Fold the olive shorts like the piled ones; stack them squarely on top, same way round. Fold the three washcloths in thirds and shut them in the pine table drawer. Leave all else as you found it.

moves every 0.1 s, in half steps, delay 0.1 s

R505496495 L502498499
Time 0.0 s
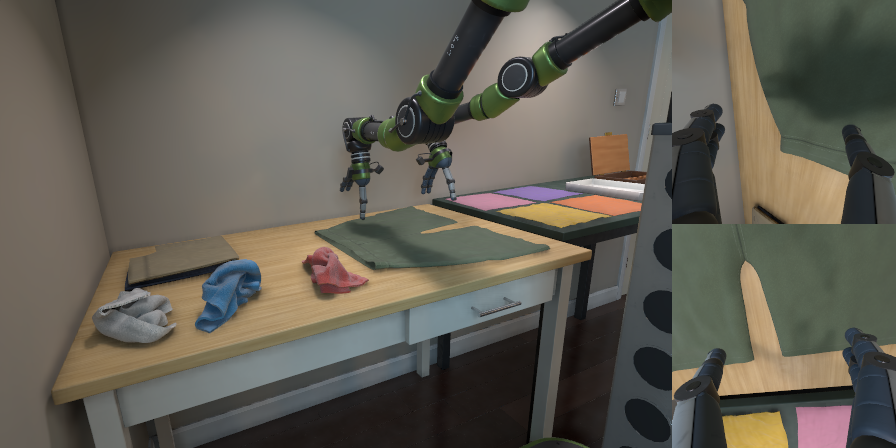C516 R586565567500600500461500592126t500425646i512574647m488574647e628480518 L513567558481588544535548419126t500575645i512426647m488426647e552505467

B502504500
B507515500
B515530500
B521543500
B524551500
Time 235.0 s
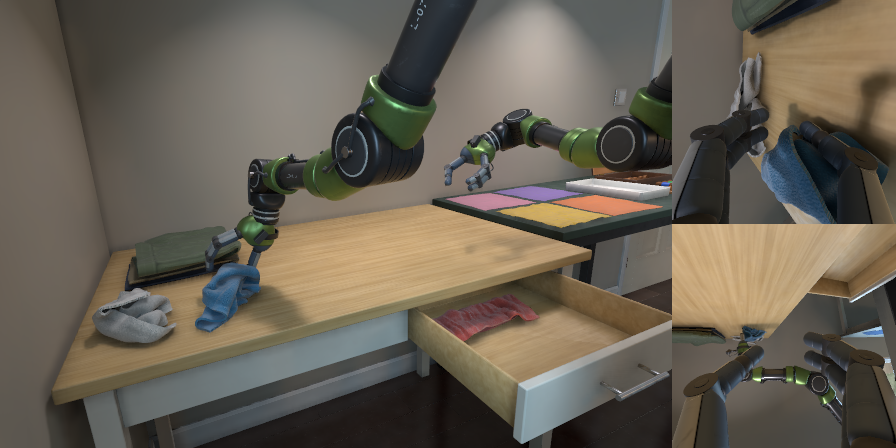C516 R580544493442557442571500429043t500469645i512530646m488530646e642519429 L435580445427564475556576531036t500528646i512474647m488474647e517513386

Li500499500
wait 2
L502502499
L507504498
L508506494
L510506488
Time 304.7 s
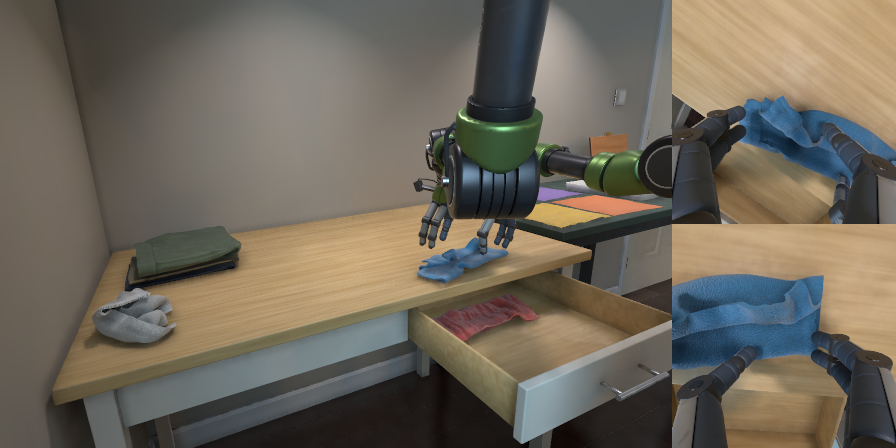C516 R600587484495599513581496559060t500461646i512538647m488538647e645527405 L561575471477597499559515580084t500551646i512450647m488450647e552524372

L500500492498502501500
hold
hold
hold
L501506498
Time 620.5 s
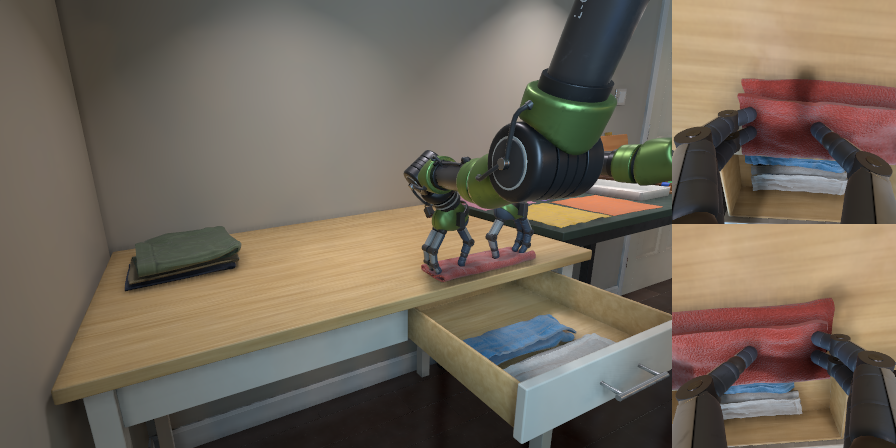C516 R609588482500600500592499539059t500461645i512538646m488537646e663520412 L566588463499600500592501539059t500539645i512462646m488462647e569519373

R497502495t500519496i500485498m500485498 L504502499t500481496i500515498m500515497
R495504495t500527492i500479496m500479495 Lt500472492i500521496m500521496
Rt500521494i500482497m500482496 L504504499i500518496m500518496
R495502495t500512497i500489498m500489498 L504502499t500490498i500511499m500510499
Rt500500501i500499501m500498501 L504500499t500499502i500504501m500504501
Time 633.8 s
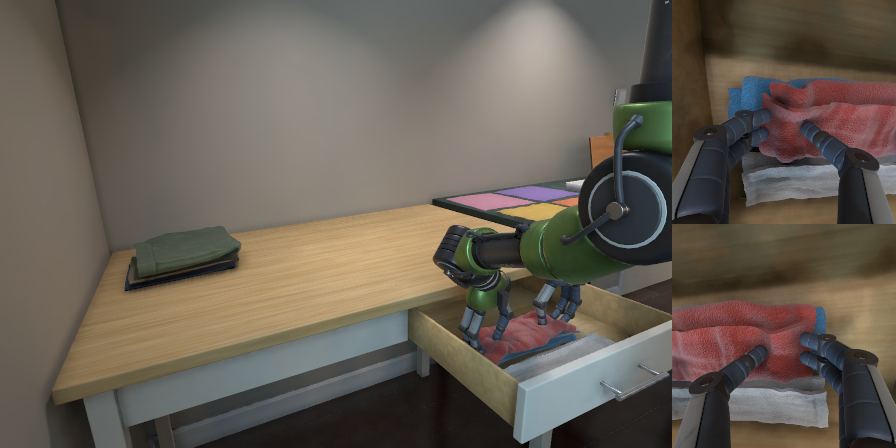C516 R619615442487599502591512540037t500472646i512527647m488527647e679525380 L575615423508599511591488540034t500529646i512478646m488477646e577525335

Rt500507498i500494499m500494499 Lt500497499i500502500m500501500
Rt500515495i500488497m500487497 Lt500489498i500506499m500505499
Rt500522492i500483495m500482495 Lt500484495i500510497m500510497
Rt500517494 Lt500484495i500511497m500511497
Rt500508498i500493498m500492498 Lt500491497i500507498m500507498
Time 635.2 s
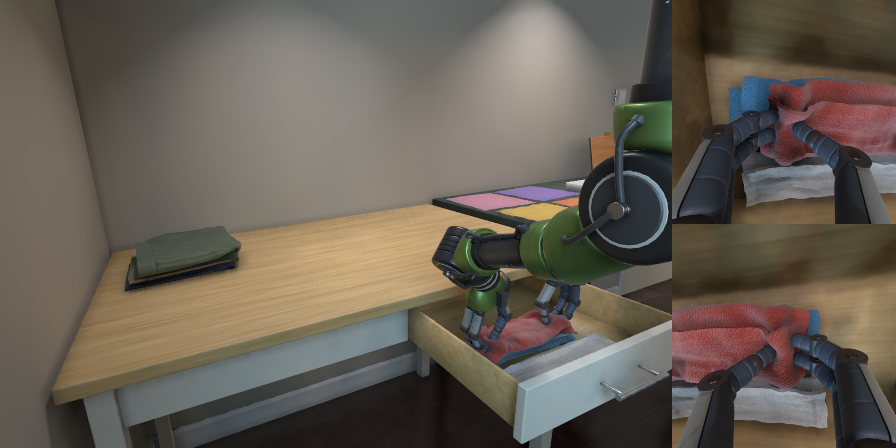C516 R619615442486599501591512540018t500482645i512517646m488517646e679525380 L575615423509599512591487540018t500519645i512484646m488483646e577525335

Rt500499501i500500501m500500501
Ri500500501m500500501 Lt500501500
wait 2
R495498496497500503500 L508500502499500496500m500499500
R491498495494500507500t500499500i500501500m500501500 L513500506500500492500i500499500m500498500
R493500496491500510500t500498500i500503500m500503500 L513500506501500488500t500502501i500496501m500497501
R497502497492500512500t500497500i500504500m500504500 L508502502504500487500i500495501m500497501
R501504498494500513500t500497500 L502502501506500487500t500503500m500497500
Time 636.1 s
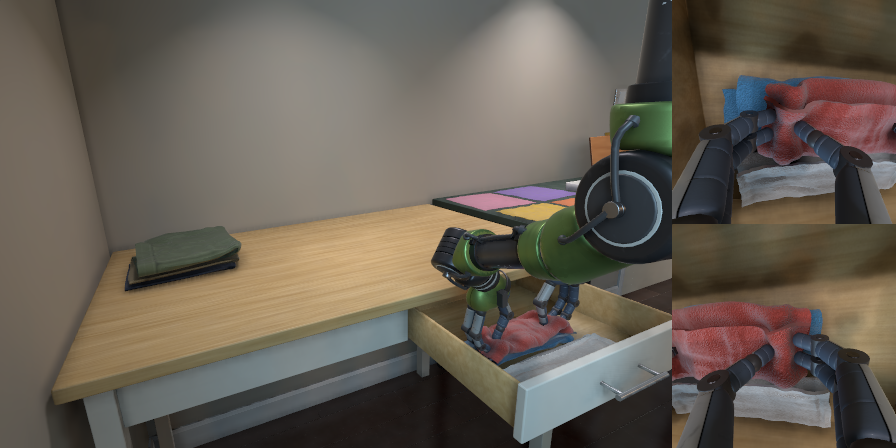C516 R618615442482598498590517540022t500480645i512519646m488519646e678525381 L577615424514598512590483540023t500521645i512481646m488481647e577525336

R501504498495500511500t500497500i500503500m500503500 L499502498505500489500t500502500i500496500
Lm500498500
Ri500502501 L501502498
Rt500499500i500502501
Rm500502501
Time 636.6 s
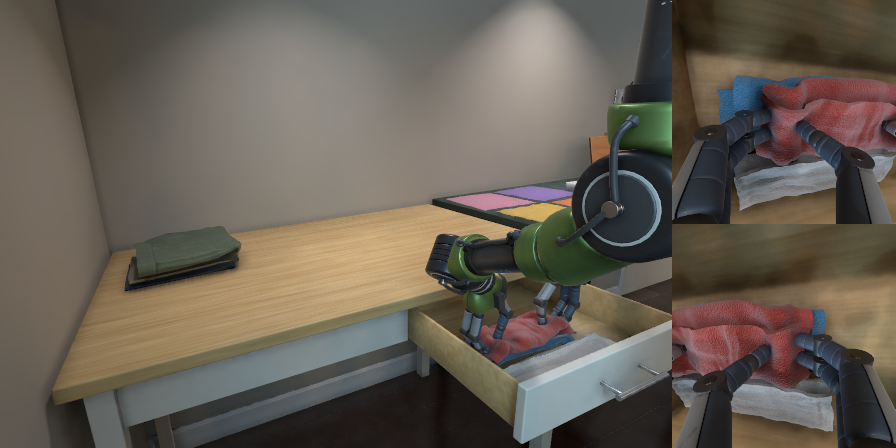C516 R618615442478597496589522539026t500477645i512521646m488521646e678525382 L577616424518597514589477540026t500522645i512478646m488479646e577525337

hold
Ri500502501
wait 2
R501502498 L501502498
L501504498i500500501
R502504499t500500501i500502501 L499504498
R504502499m500501501 L497502497
R508502502t500501500 L493502496
R512502503 L491502493499500502500
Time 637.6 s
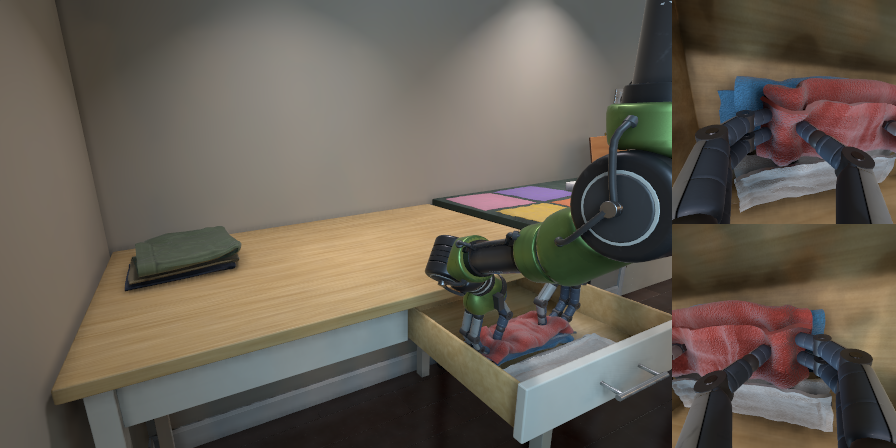C516 R618616442477597496589522539026t500477646i512521647m488521647e678525382 L576616424518597514589477540026t500523645i512479647m488479646e577525337

R515502504m500501500 L490502493499500504500
R515502504 L488500492498500506500t500499500m500498501
R517500505 L488500492496500505500
R517500505i500503500m500501500 L486500492496500507500
R517500505 L487502494495500509500
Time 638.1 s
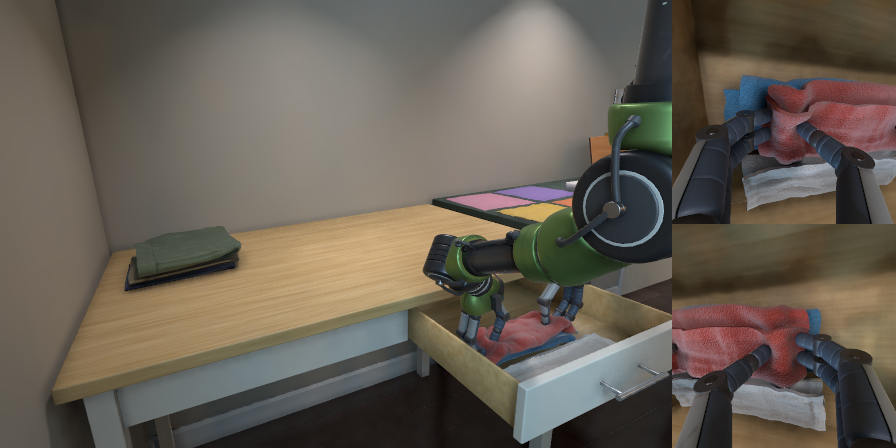C516 R621616443477597495589523539027t500477646i512521647m488521647e678525382 L574616422516598512590481540027t500523646i512479647m488479647e577525337

R517500507 L487502494497500512500i500500499
R515500504t500502499 L487502494494500513500t500498500
R513500506i500499500m500499500 L490502493495500511500
R510500503t500503499i500498500 Lt500496499
Ri500499500 L495502496498500506500
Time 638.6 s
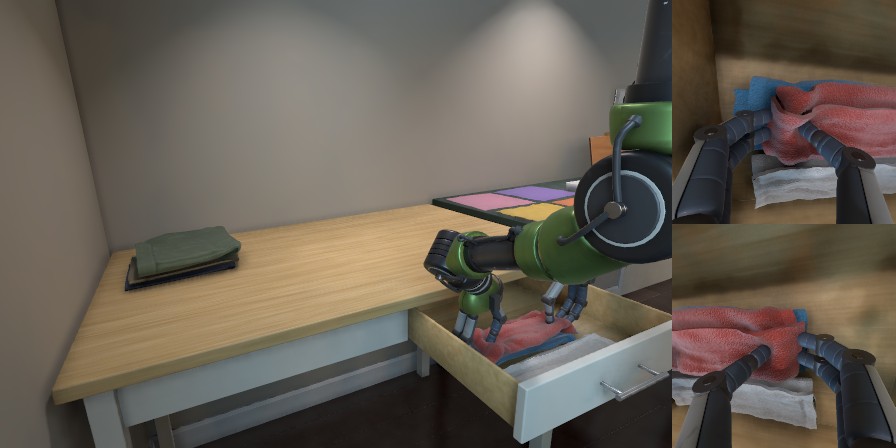C516 R623616444477597495589523539028t500476646i512522647m488521647e678525382 L572617422509599509591488541029t500525647i512479646m488479647e577525336

Rt500505499i500497499m500497499 L497502497t500494498
Rt500508498i500495499m500495499
Rt500507498i500496499 Lt500493498
Lt500493499
Rt500503499m500499500 Lt500493499
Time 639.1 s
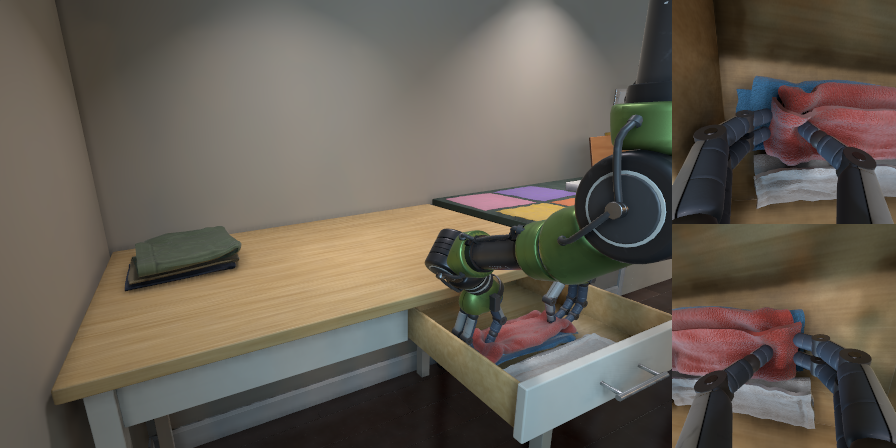C516 R624616444477597495589523539020t500480644i512518646m488516646e678525382 L572617422508599509591489541027t500523646i512479646m488478647e577525336

Rt500502500i500501500m500501500
Rt500501500
R501496498502500501500 Lm500500499
R501492498504500499500t500501500m500501500 L498500499500500500500t500498498i500497500m500497499
R501488498505500497500i500501500
R499482498505500495500 Lt500500499i500496500m500496500
R495480496506500493500t500501500 L501500498t500501499i500496500
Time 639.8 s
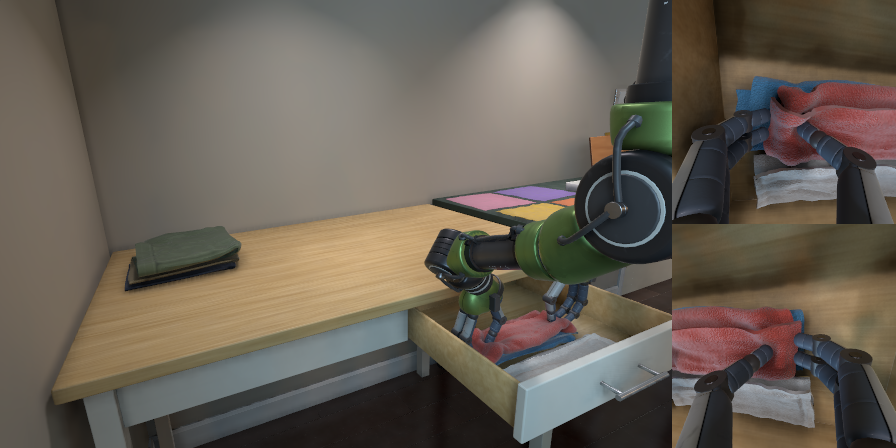C516 R624614445478598497589521540022t500479645i512520646m488518646e678525381 L571617422508599509591489541030t500523645i512476646m488476646e577525336

R491478493504500493500i500501501m500501501 L502500499501500498500t500504500i500495500m500496500
R488480492 L504500501t500506500m500496500
R482482491t500498501m500503501 L506500502t500507500i500496500m500496500
R477486487t500498500 L508500502501500498500t500509501i500496501m500496501
R475490487m500502500 Lt500509501i500496500m500496500
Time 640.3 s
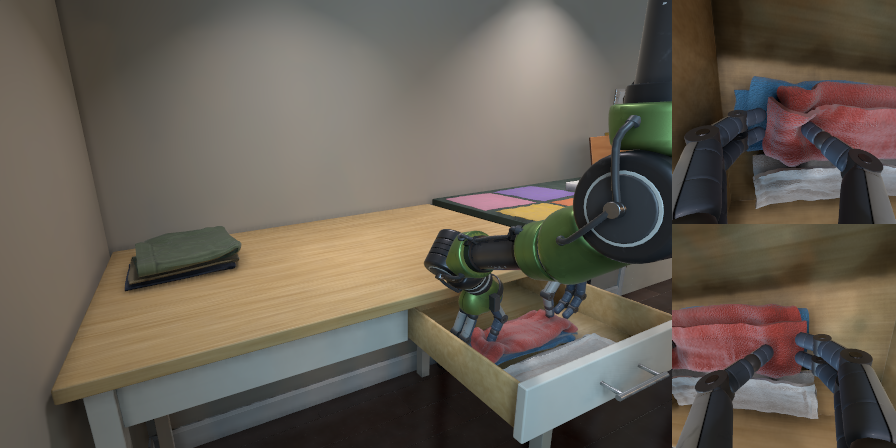C516 R621611443482598499590517540025t500479646i512521647m488520647e679525378 L572617422509599509591488541042t500530644i512471646m488471646e577525337

R475496487 L508500500502500499500t500509501i500495500m500495500
R477502487 L508500502t500508501i500495500m500495500
R478506490499500502500 L508502502t500509500i500495500m500494500
R482510491498500506500 L508502502501500498500t500508500i500495500m500493500
R487512494498500508500 L508502502t500508500i500495500m500492500
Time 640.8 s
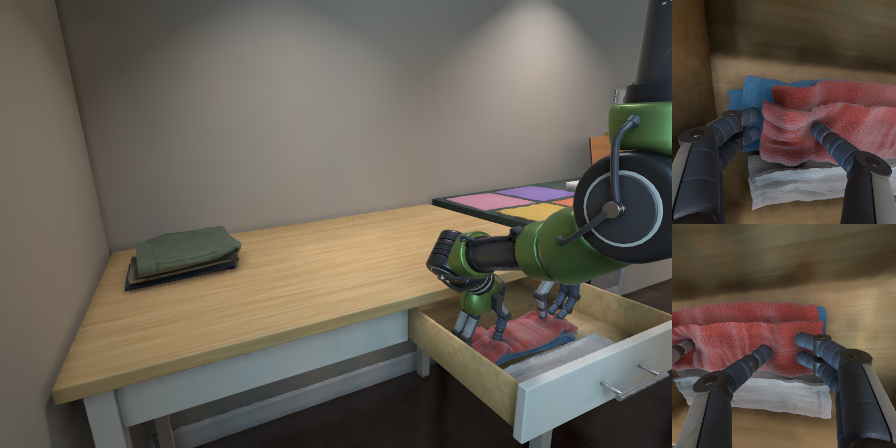C516 R616611441481598499590518540026t500478645i512521647m488521647e679525379 L573617422510599510591487541059t500541645i512465646m488465646e577525337

R493514496497500510500 Lt500508500i500493500m500490500
R497514497497500510500 L506500500t500507500i500492500m500490500
R501514498496500507500 L506500500t500507499i500490500m500489500
R501512498496500505500 L508502500t500506500i500490500m500490500
R501512498 L508502502501500498500t500507500i500489500m500488500
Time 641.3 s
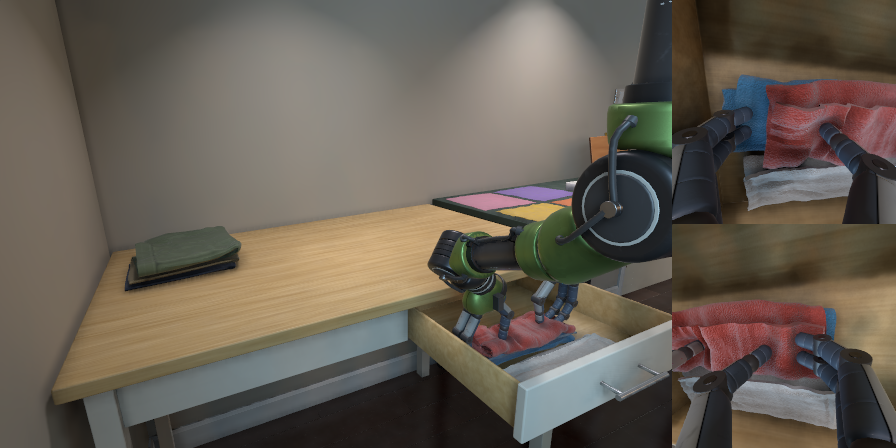C516 R615614441476597497589524539026t500478645i512521647m488521647e679525381 L575617423510599510590487541079t500550645i512455646m488454646e577525337

R501512498499500502500 L508502502t500505500i500491500
R501510498 L508502502
R501508498 L508502502t500501500
Ri500501499 L508502502t500499500
Ri500501500 L508502502t500498500i500499500m500498500
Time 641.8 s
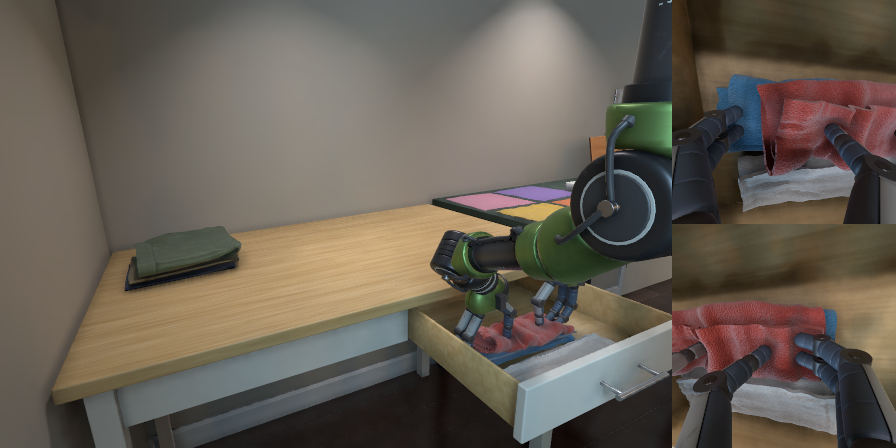C516 R615615441475597496589524539025t500478645i512520646m488520646e678525381 L576617424511599510590486541090t500554645i512447646m488447646e577525337

Lt500497500i500501500
Rm500502501 Li500503500m500502500
Ri500502501 Lt500498500i500504500m500503500
Lt500498500i500505500m500505500
Lt500497500i500505500m500505500
Li500505500m500505500
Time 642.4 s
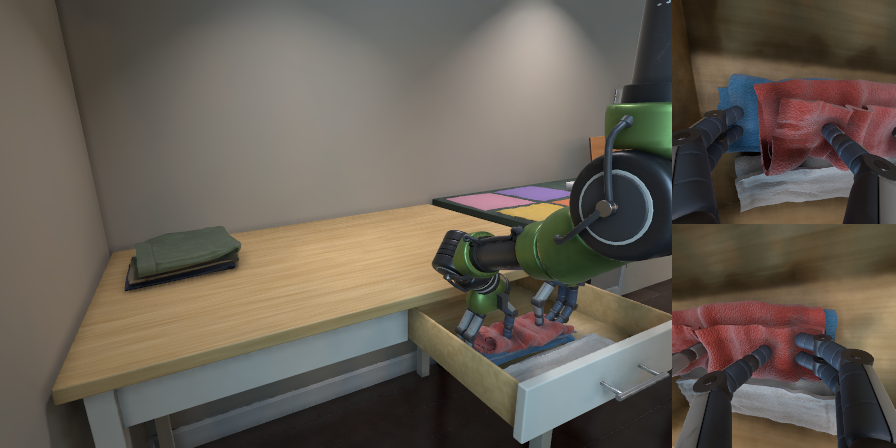C516 R615615441475597497589524539025t500478645i512521646m488520646e678525381 L577617424511599510590486540083t500550645i512450646m488449646e576525338

Rm500502501 Lm500505501
Ri500502501 Lt500498501i500503501
Rm500503501 Li500503501m500504501
hold
R501504498
R502504499i500502501 Li500501500
R506502500
R508502500
R512502503i500502502m500503502
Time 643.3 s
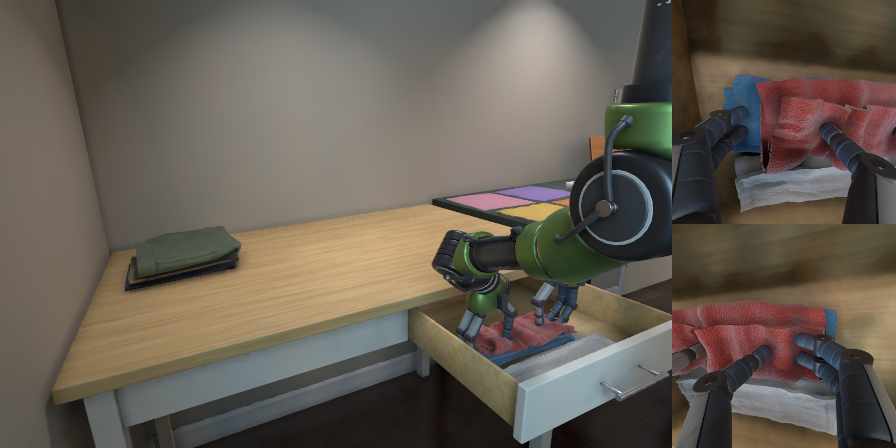C516 R616615441475597496589524539025t500478645i512520646m488520646e678525381 L577617424511599510590486540079t500549646i512453647m488453647e576525338

R513504504m500504502 Li500499500
R515504504 Lm500501500
R517504505i500504501
R519504505i500505501m500506502 Lt500499499
R519502505i500506501
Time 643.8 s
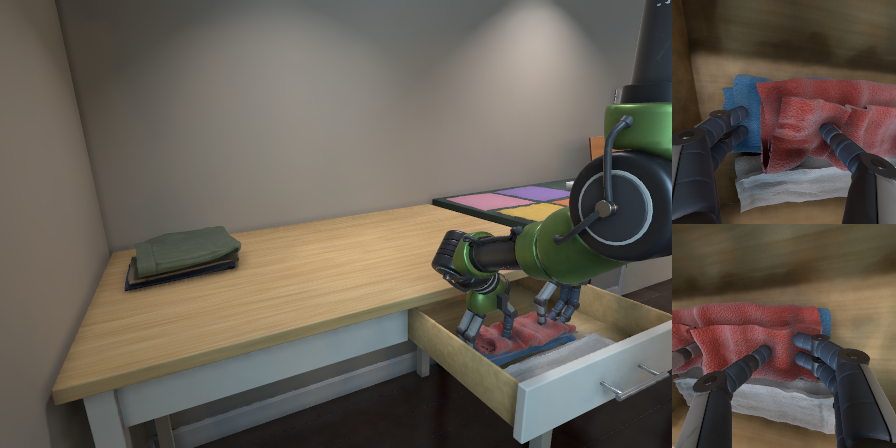C516 R618615442475597496589525539024t500478645i512519647m488519646e678525381 L577617424511599510590486540079t500549646i512453647m488453647e576525338

R519502505m500506502
R517502505m500506501 Li500498499
R517502505
R515502504 Lt500500501i500498500m500500501
R513500504m500501500 L501502498
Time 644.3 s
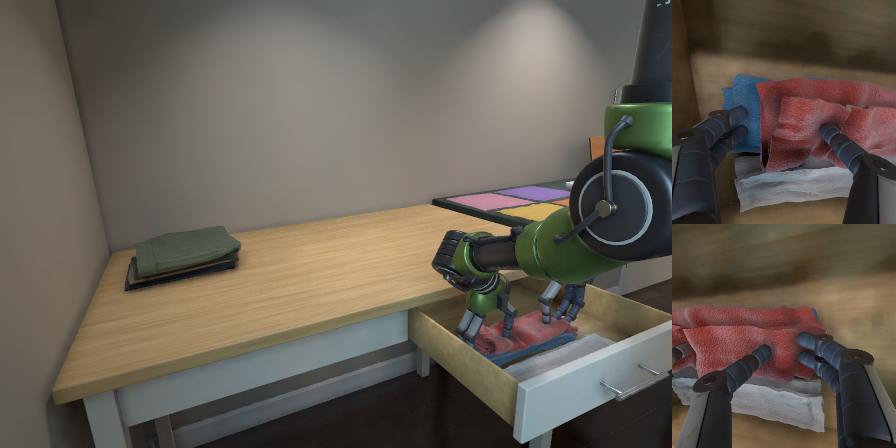C516 R621615443475597496589525539029t500478645i512523647m488524648e678525381 L577617424511599510590486540079t500548645i512452646m488453647e576525338

R513500504i500501500
R510500503m500499500
R508500502i500500499m500498499 Lm500500499
Rm500497499
Ri500499499
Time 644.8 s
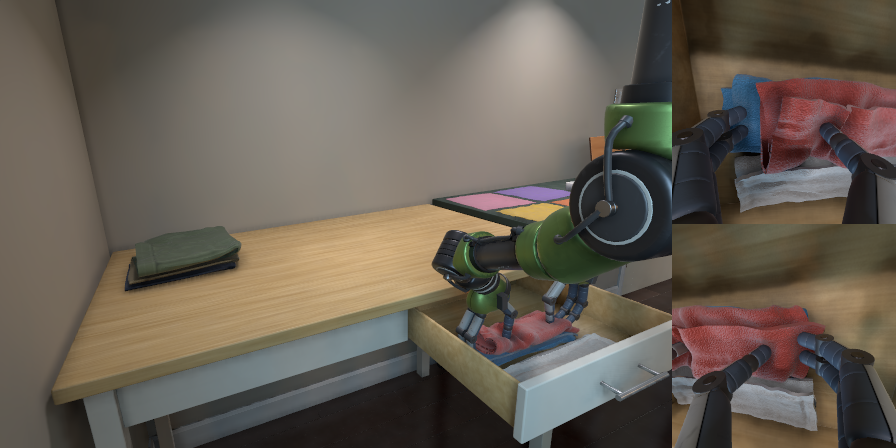C516 R623616444475597496589525539029t500477645i512523647m488523647e678525381 L577617424511599510590486540080t500549646i512452647m488452647e576525338

Rt500501501i500499500
Ri500499500
Rm500499500 Lt500500499m500500501
Rt500502500i500499500 Li500500501
Li500500501
Rt500502499 Li500500501
R501500498501500498500 Lt500500501i500500499
R499502498505500491500 L502500499498500506500
R497502497509500484500 L504496501497500512500t500498500i500502499m500502500
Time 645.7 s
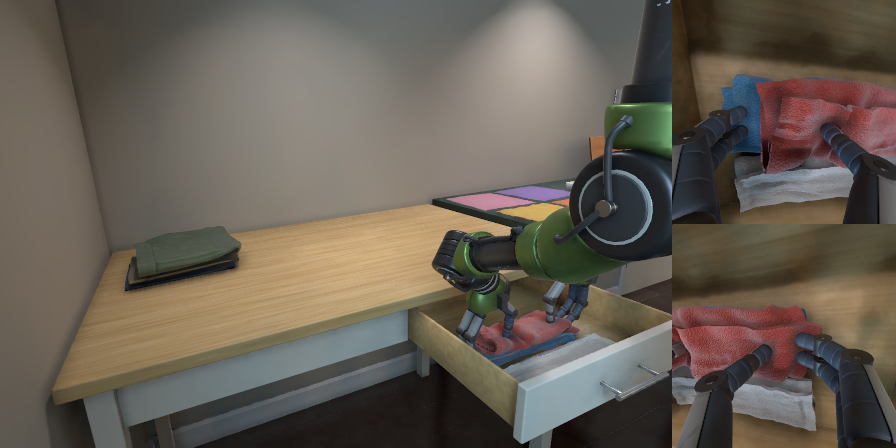C516 R623616444476597497589523539026t500478646i512521646m488521647e678525381 L577617424510599510590486541080t500550645i512452647m488452647e576525337

R497504497511500476500 L504492501493500517500t500495500i500501500m500503500
R497504497512500472500 L504490501492500523500t500497500i500504500
R497506497512500472500 L502490501489500524500t500495500i500505500m500504500
R497506497513500475500 L502490501489500526500t500488500i500511500m500509500
R497506497510500480500 L501490498489500526500t500498500i500502500m500501500
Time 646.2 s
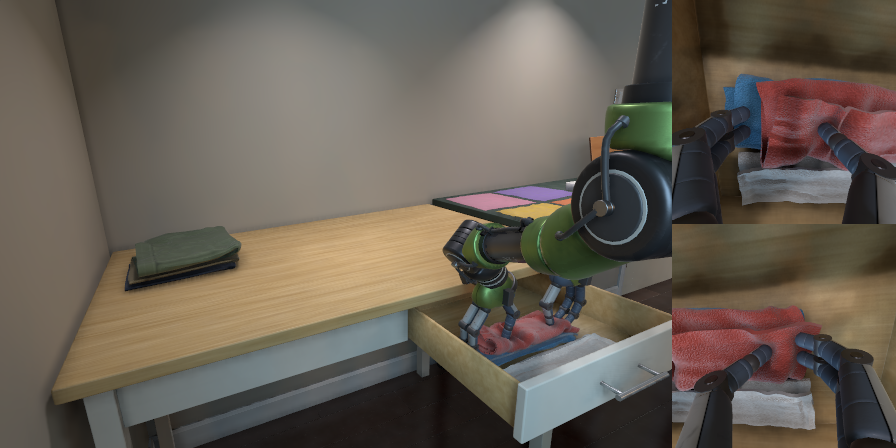C516 R623617444492600504591505541025t500478645i512521646m488521647e679525380 L577616424497600504591501541070t500544645i512458646m488457647e576525337

L499490498489500524500t500490500i500508500m500508500
L497492497490500522500t500498500i500501500m500502500
L493494496493500519500t500493500i500505500m500505500
L493496496493500517500t500498500i500502500
L491496495494500515500t500493499i500505499m500505499
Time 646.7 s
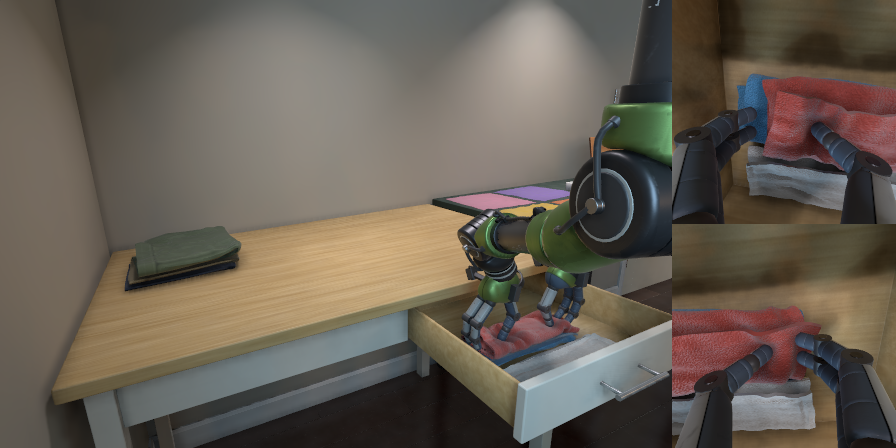C516 R622617444498600506591500541025t500479645i512521646m488521647e679525380 L576614424483598498590517540058t500538645i512464646m488463647e576525338

Rt500499500 L489496495494500513500t500497500i500503500m500503500
L489498495495500511500t500494499i500504500m500504499
L489498495495500509500t500486498i500511499m500511499
L489500495495500509500t500495500i500504500m500505500
L490500493m500502500
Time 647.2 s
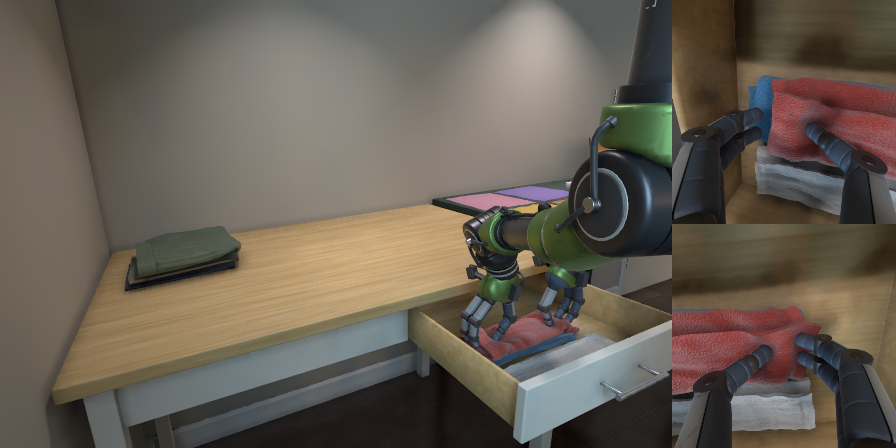C516 R623617444498600506591500541026t500478645i512521646m488521647e679525380 L573614423475597494588525539039t500529645i512472646m488472646e576525338

L491500493498500508500i500499501m500499501
Rt500499501 L493500496498500508500t500501501
L493502496498500508500
L495502496496500505500
L495502496496500505500t500497500
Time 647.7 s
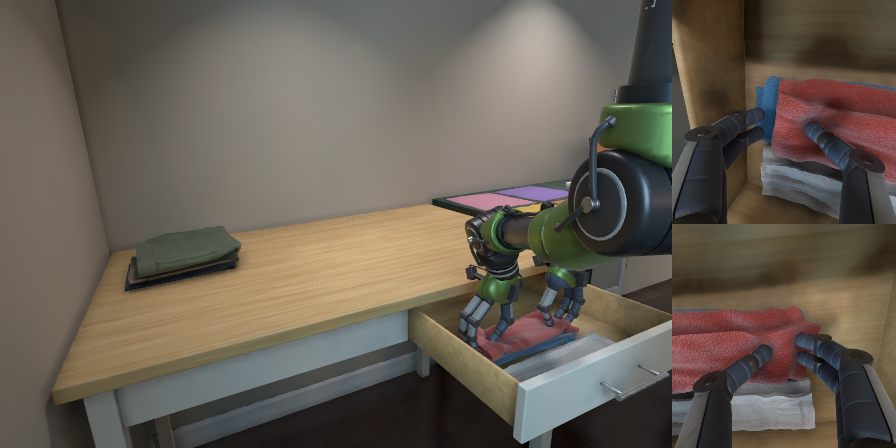C516 R623617444498600506591500541026t500478645i512521646m488521647e679525380 L572614422471595493587529539045t500533646i512471647m488471647e576525338

Rt500500501
Lt500496500
Lt500495500
hold
Lt500494499
Lt500494499
Lt500493499
hold
Lt500493499
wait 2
Lt500494498
hold
Lt500494498
Lt500494499
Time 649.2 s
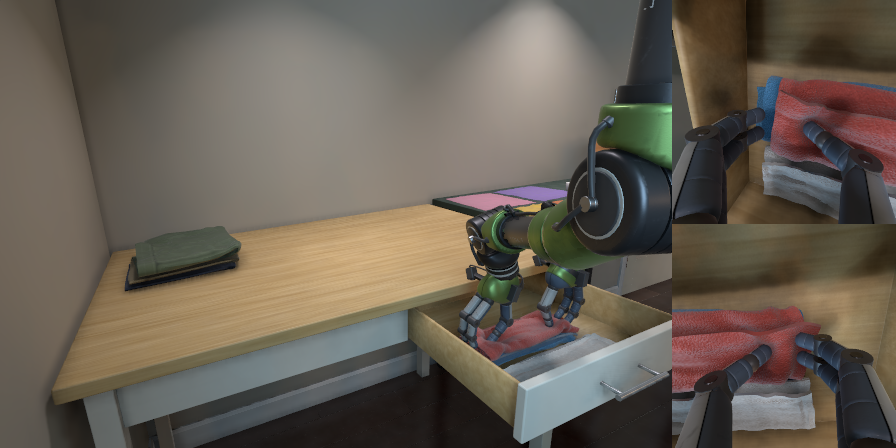C516 R623617444497600506591500541026t500478646i512521646m488521647e679525380 L572614422470595492587530539042t500530645i512471647m488471647e576525339

hold
hold
L499500498t500497500
R502502499 L499498498t500498500
R502498499 L499494498t500499500
R502490499 L499486498t500499500
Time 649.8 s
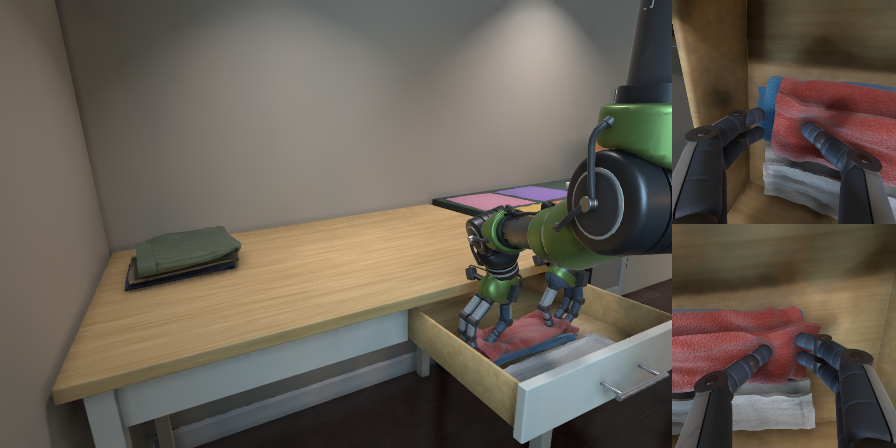C516 R623616444497600506591500541026t500478646i512521646m488521647e679525380 L572614422470595492587531539040t500528645i512471647m488471647e576525339

R502482499t500501500 L499478498
R502472499502500501500t500506499i500496500m500495500 L501470498502500499500t500499501
R502462499 L502464499507502496500t500500501
R503452497503500503500t500506499i500496500m500495500 L504456499510502494500t500501501
R504442493505500505500t500505500i500496500m500494500 L506450500510502493500t500502500
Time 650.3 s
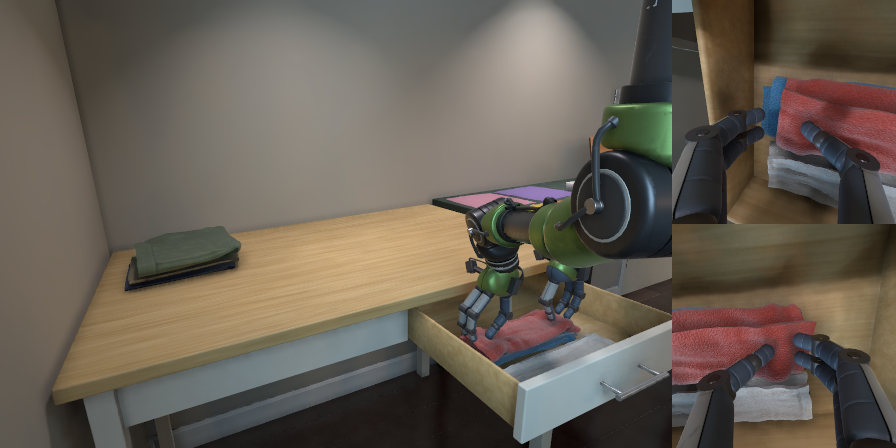C516 R623611444497600507591500541018t500482645i512517646m488517647e681525377 L572608422471596495588528539040t500528646i512471647m488471647e576525335

R505436489505500505500t500504500i500496500m500495500 L506444502510502493500t500502500
R507434483505500505500t500504500i500496500m500494500 L506444502510502493500
R508436477t500505500i500496500m500494500 L506444502510502493500
R512438470503500503500t500505500i500496500m500494500 L506446502510500494500
R515442463503500503500t500505500i500496500m500494499 L504450499510500494500
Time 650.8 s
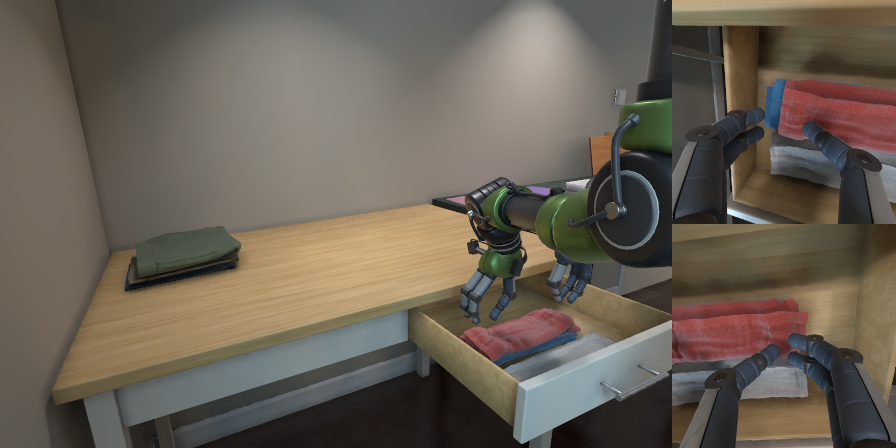C516 R624599441494599510591501541004t500489645i512512646m488509647e685524370 L573598423476597502589521540042t500530646i512471647m488471647e577525330

R516448457503500503500t500505500i500495500m500495499 L504452499508500494500
R518454451503500503500t500505500i500495500m500497500 L502456499508502494500
R519458447503500503500t500503500i500495500m500498500 L502458501507502496500
R519462445503500503500t500503499i500498499m500498499 L500462500507502496500
R522466442503500503500t500513493i500490495m500489495 L500464500507500496500
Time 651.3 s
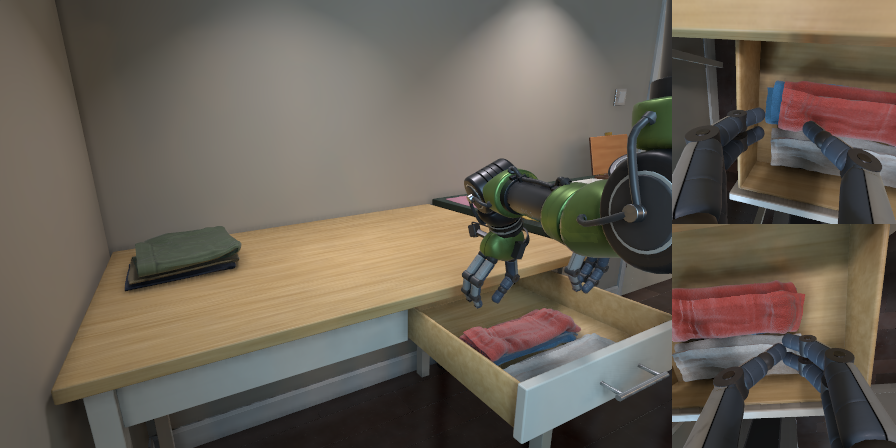C516 R627590432492599512591502541000t500494645i512506646m488505647e691521359 L574589423480598507590516540042t500530646i512471647m488471647e577524327

R523472440503500503500t500522486i500483491m500482490 L500468500507500496500
R524476438t500523486i500483491m500481490 L500470500507500496500
R524482436503500503500t500515492i500489495m500487494 L500472500507502496500
R524486436t500507497i500495498m500493497 L500474500505502495500
R527490435503500505500t500501500i500500501m500498499 L500476500505502495500
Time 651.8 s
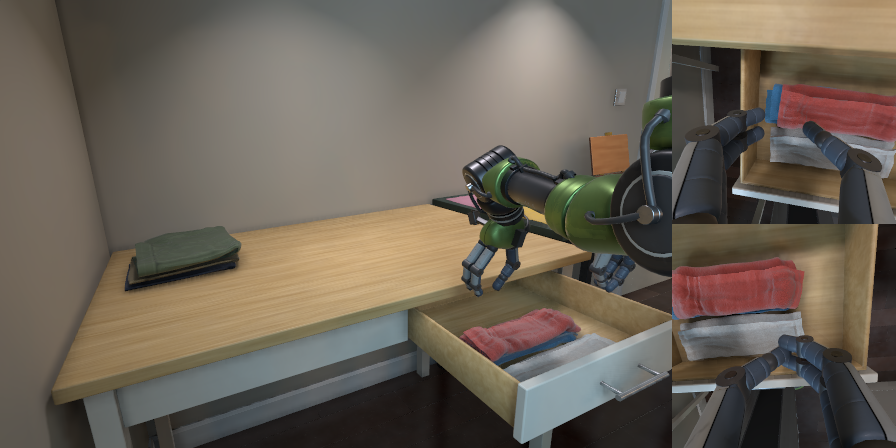C516 R632585421490598515591503541000t500499643i512503645m488502646e700516349 L574583423483598512591511540042t500530646i512471647m488471647e578524324

R527494435t500498501i500503501m500501500 L500478500505500495500
R527500435t500498500 L500480500508500494500
R527504435503500503500 L498482499508500494500
R526510437 L498484499507502496500
R526514437503500503500 L498486499507502496500
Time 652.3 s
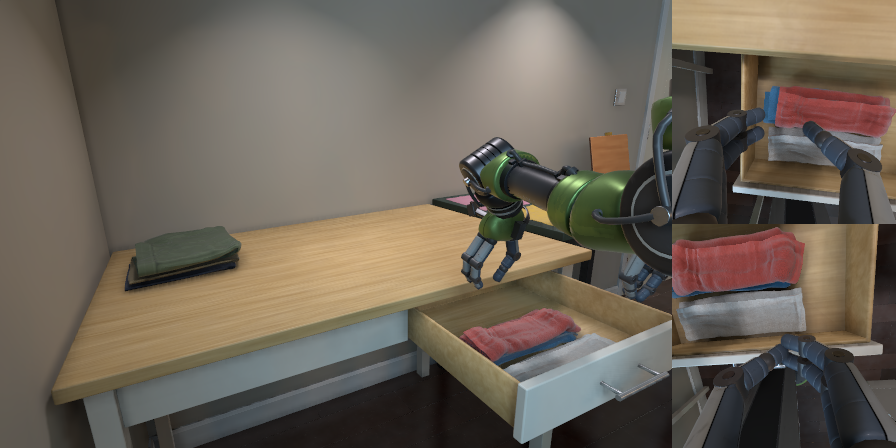C516 R637585408488598516591504541000t500496644i512506646m488504646e710508341 L573580424486598516591506540042t500530646i512471647m488471647e579524322

R525522439503498503500 L498486499507502496500
R525528441503500503500 L498488499508502494500
R521538446503500505500i500499500 L500488500508500494500
R519544453505500505500 L499488502507500496500
R515552461505500505500 L499490502505500497500
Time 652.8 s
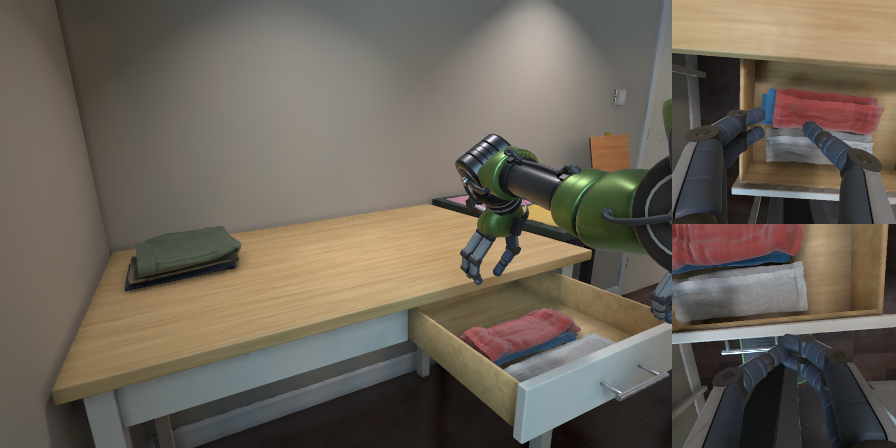C516 R641591397486597518591506541000t500496644i512505646m488504646e723502341 L573577424490597521592501539042t500530646i512471647m488471647e580523320

R513558468505500505500 L499490502
R508562477505500505500
R506560487505500505500i500499500 L500494500
R502554494505500504500
R500544500505500504500 L499496498
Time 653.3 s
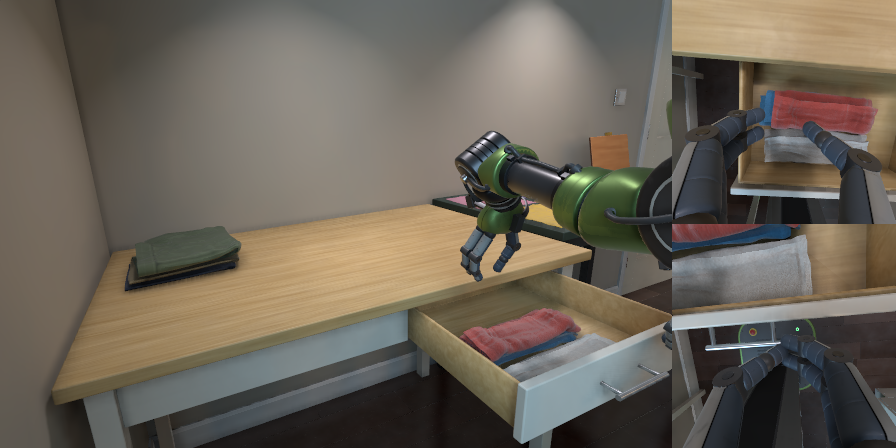C516 R643602393482596521591508541000t500496644i512505646m488504646e730502352 L573576424490597522592500539042t500530646i512471647m488471647e580523320

R499536502505500504500
R499528504
R497520503
hold
hold
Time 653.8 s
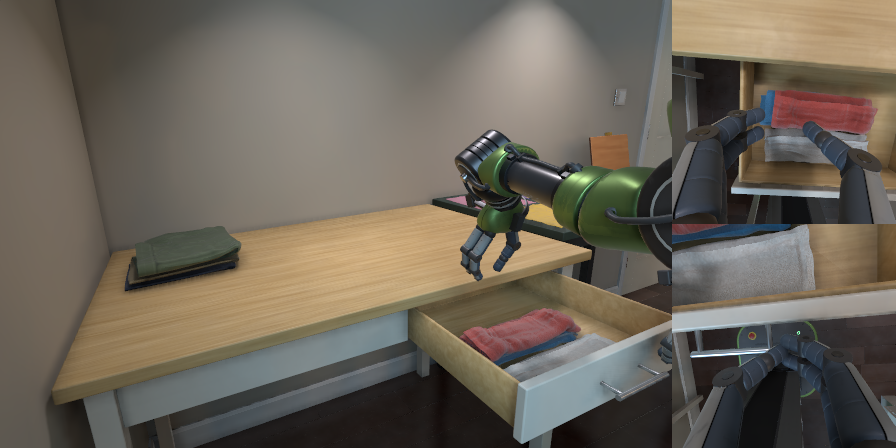C516 R642607394481595524591508541000t500496644i512505646m488504646e729504354 L573575424490597522592500539042t500530646i512471647m488471647e580523320

hold
hold
R499500504
R498500508
R495500511
R495500511
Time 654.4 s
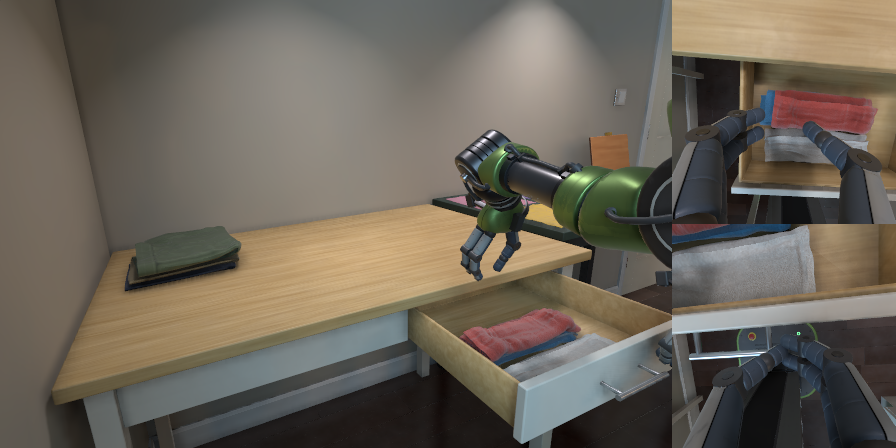C516 R642608395481595523591508541000t500496644i512505646m488504646e726505350 L573575424490597522592500539042t500530646i512471647m488471647e580523320

R495498511
R495500511
R495500511
R495500511
R495500511502500501500
